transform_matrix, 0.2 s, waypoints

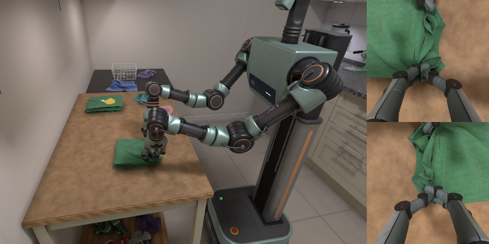R 596 -64 37, 4 32 -95, 100 -1 4, 0, tips 0 5 142, 12 1 146, -12 17 144. L 597 79 38, 3 -33 -94, -100 1 -4, 0, tips 0 -3 143, 12 -5 148, -12 -18 145. Base. Camera 638 805 632, -18 -85 -50, -98 18 5
right matrix: -0.004 0.999 0.036 0.596 0.946 -0.008 0.324 -0.064 0.324 0.035 -0.945 0.037; gripper: 0.000; thumb: 0.000 0.005 0.142; index: 0.012 0.001 0.146; middle: -0.012 0.017 0.144
left matrix: -0.019 -0.999 0.031 0.597 -0.945 0.007 -0.327 0.079 0.327 -0.036 -0.944 0.038; gripper: 0.000; thumb: 0.000 -0.003 0.143; index: 0.012 -0.005 0.148; middle: -0.012 -0.018 0.145
base: 0.000 0.000 0.000

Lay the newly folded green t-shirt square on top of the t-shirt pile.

right matrix: -0.002 1.000 0.031 0.594 0.943 -0.008 0.331 -0.064 0.332 0.030 -0.943 0.036; thumb: 0.000 -0.002 0.143; index: 0.012 0.003 0.145; middle: -0.012 0.021 0.145
left matrix: -0.018 -0.999 0.029 0.595 -0.943 0.007 -0.333 0.080 0.332 -0.033 -0.943 0.036; thumb: 0.000 0.002 0.142; index: 0.012 -0.003 0.144; middle: -0.012 -0.021 0.145
